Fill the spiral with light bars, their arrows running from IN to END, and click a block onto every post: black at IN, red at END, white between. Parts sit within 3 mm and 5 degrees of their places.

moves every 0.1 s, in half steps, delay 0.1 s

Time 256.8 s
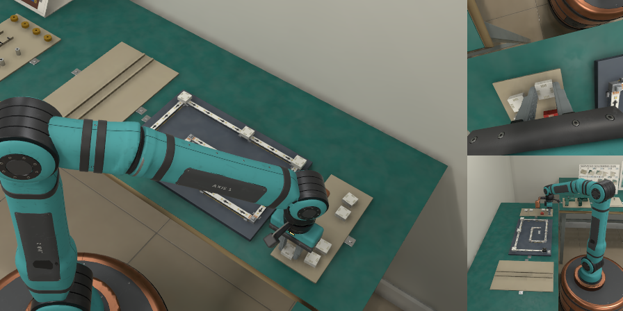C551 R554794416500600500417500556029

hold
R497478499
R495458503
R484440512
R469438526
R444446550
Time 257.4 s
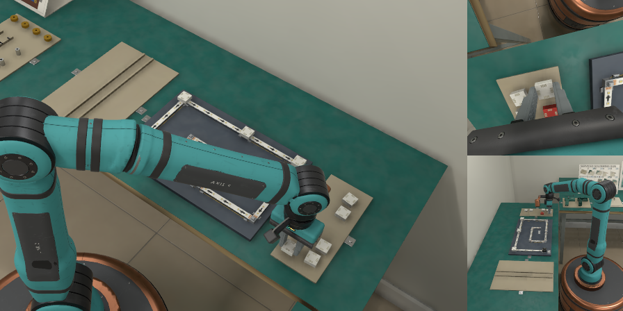C551 R553788417500600500417500556029

R422460571
R411484580
R413506576
R432522561
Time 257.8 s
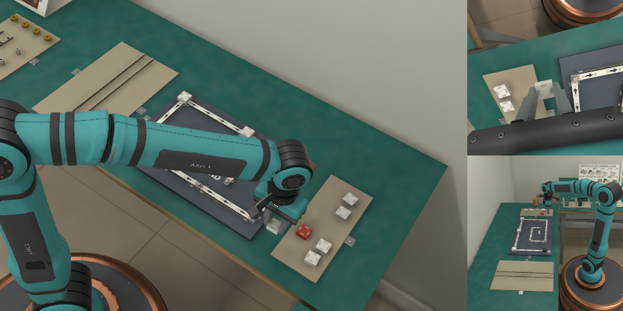C551 R541782429500600499417501556029

R451526542
R473518521
R486510508
hold
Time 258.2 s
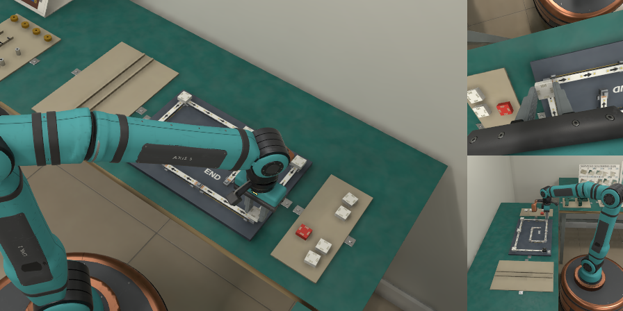C551 R533786436500600500417500556029

hold
hold
R499504498
R499512498
R499516498
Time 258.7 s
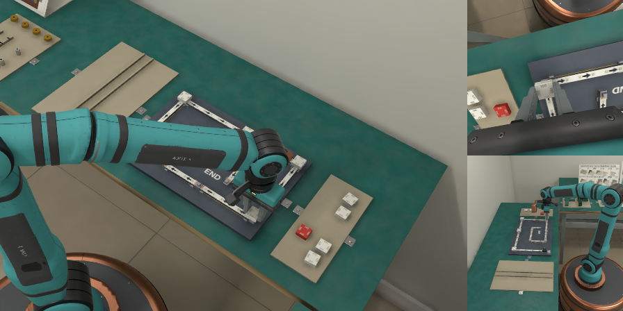C551 R533787436500600500417500556029

R497516499
R497516499
R497518499
R497520499
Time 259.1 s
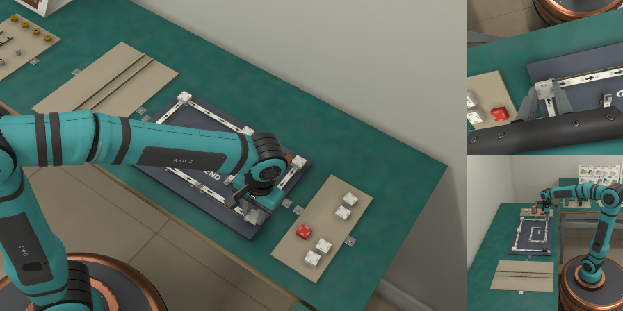C551 R533790436500600500417500556029

R497524499
R497524499
R500522500
R500508500
R500494500
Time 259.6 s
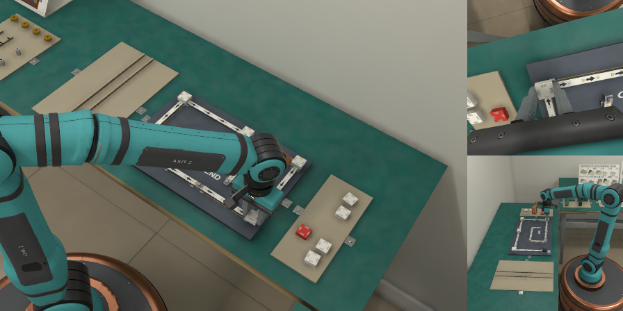C551 R533790436500600500417500556029

R500492500
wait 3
R498494501
R498496501500500500510
hold
hold
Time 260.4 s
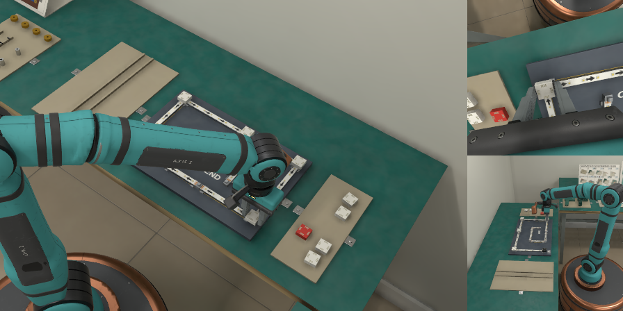C551 R533790436500600500417500556039

R499498498
R498496497
R499480498
R501462497
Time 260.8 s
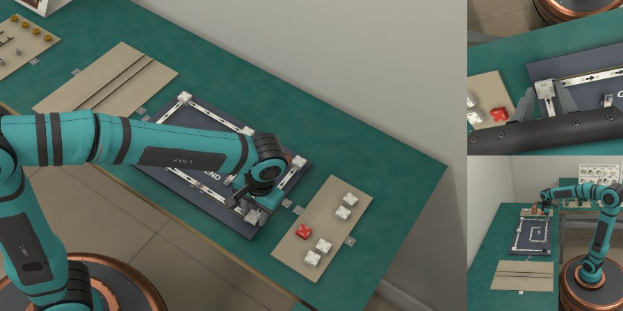C551 R533790436500600500417500556039

R513456490500498500500
R529462475
R562470455500496500500
R588478437500496500500
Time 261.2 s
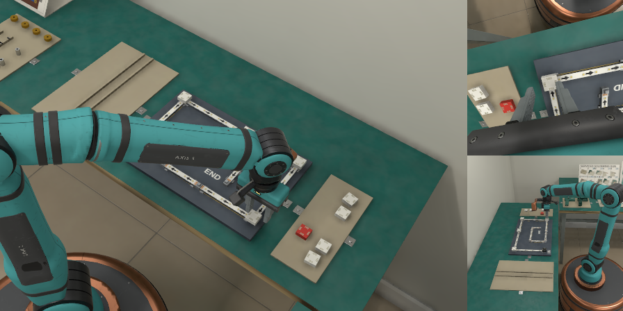C551 R536783433500600500417500556039

R607486423500494500500
R612496418500494500500
R608510420499494498500
R599524428499494498500
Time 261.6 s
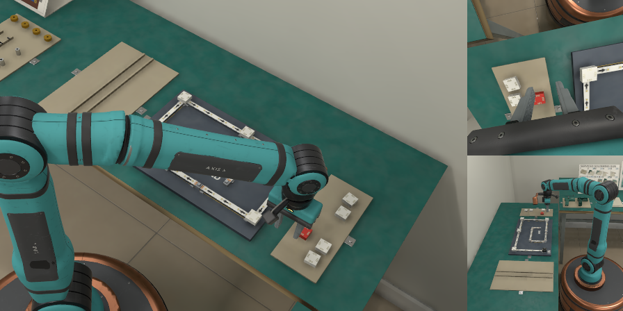C551 R554782421499600501415499553039

R576534444
R552538462
R525526480499498498500
hold
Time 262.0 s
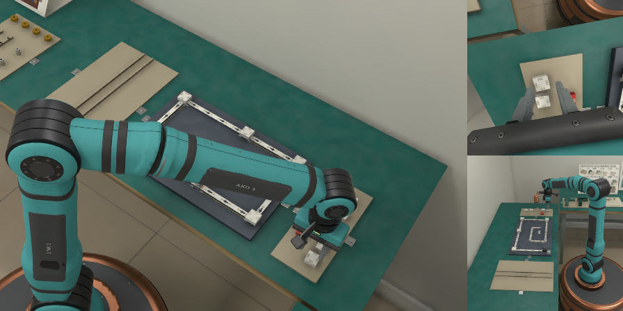C551 R567788412500600500414500551039

hold
hold
R499512498500498500500
R499526498500496500500
R499532498500496500500
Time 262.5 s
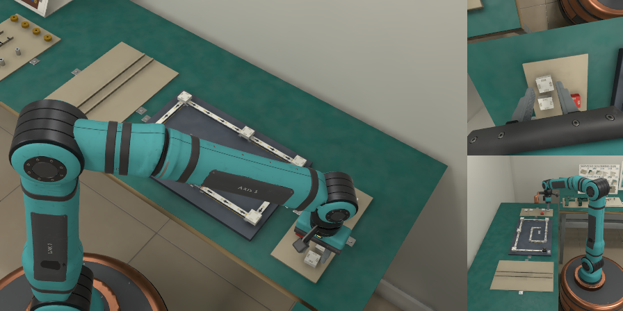C551 R567789411500600500414500550039

R497524499
R497512499
R497504499
hold
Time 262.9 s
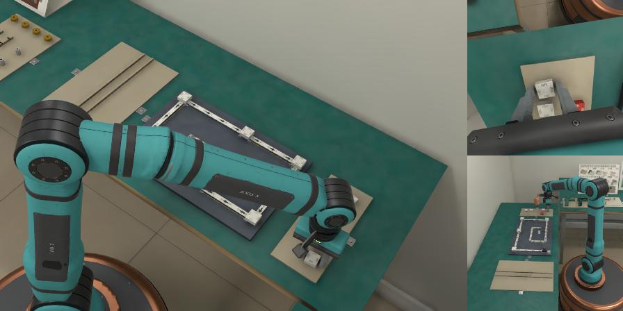C551 R568794411500600500413500549039

R497498499500500500461
hold
hold
hold
